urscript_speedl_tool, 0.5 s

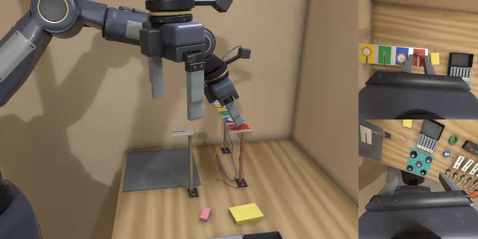R -14 158 448, 0 100 0, 50 0 -86, 110. L 139 305 707, 43 90 4, 9 0 -100, 27. Base. Camera 1331, -2 39 92, 100 4 0

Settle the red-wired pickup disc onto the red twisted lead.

speedl(in_tool([0.000, 0.000, 0.000, 0.00, 0.00, 0.00]), a=5) # right
rq_move(0) # right
speedl(in_tool([-0.006, 0.001, 0.005, 0.00, 0.00, 0.00]), a=5) # left
rq_move(206) # left
set_base([0.000, 0.000, 0.000])
